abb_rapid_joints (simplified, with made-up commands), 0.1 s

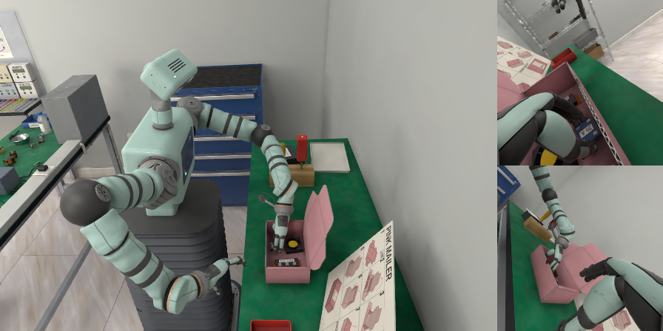R joints 37 129 -93 128 26 57 8, 264 -387 970, 35 35 -87, 61 61 50, 81, tips 13 -11 103, 18 88 105, 3 90 106. L joints 76 16 -80 79 104 -52 2, 391 -150 846, -20 -2 -98, -9 100 0, 27, tips 12 -20 104, 18 -59 105, 4 -60 104. Torso joints 257. Base. Camera 389 -1016 1745, -7 84 -55, 100 4 -6
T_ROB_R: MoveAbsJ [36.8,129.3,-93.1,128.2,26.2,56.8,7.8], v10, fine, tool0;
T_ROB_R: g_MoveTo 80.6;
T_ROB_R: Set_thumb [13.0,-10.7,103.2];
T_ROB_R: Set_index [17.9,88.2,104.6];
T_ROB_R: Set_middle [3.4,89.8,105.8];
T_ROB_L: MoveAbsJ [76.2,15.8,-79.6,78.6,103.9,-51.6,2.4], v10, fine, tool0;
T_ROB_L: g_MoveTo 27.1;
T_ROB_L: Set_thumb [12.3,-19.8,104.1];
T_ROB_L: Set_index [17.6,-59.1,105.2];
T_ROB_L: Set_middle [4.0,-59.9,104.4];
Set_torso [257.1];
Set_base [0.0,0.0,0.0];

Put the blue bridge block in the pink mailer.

T_ROB_R: MoveAbsJ [36.8,129.3,-93.1,128.1,26.2,56.8,7.9], v10, fine, tool0;
T_ROB_R: Set_thumb [13.1,-10.1,103.4];
T_ROB_R: Set_index [17.8,88.2,104.7];
T_ROB_R: Set_middle [3.6,89.4,105.9];
T_ROB_L: MoveAbsJ [76.2,15.8,-79.7,78.5,103.9,-51.6,2.3], v10, fine, tool0;
T_ROB_L: g_MoveTo 12.2;
T_ROB_L: Set_thumb [13.4,-28.3,102.5];
T_ROB_L: Set_index [17.7,-53.2,104.2];
T_ROB_L: Set_middle [3.9,-57.5,104.0];
